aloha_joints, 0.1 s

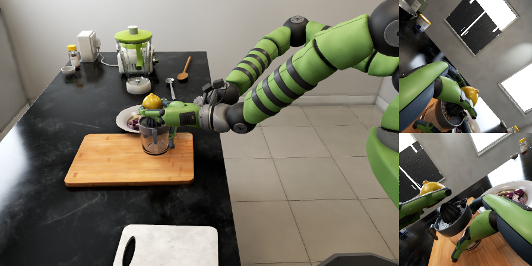R joints 48 65 57 103 9 -31 -11, 805 -180 53, 51 73 -45, 83 -55 5, 89, tips 15 -10 144, 23 94 144, 6 94 144. L joints -41 62 -19 89 22 -45 69, 809 -181 162, 61 -78 -16, -79 -61 -2, 35, tips 16 -6 146, 15 -76 144, 6 -36 67. Torso joints 482. Camera 717 642 585, -3 -85 -53, -100 4 0
[-0.712, 1.085, -0.333, 1.545, 0.383, -0.780, 1.206, 0.30, 0.016, -0.006, 0.146, 0.015, -0.076, 0.144, 0.006, -0.036, 0.067, 0.835, 1.137, 0.998, 1.790, 0.151, -0.536, -0.195, 0.75, 0.015, -0.010, 0.144, 0.023, 0.094, 0.144, 0.006, 0.094, 0.144, 0.482]

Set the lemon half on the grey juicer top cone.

[-0.704, 1.098, -0.322, 1.544, 0.389, -0.792, 1.219, 0.16, 0.016, -0.015, 0.148, 0.016, -0.065, 0.142, 0.006, -0.036, 0.066, 0.835, 1.137, 0.998, 1.789, 0.152, -0.535, -0.194, 0.62, 0.016, -0.006, 0.145, 0.023, 0.090, 0.144, 0.006, 0.089, 0.143, 0.482]
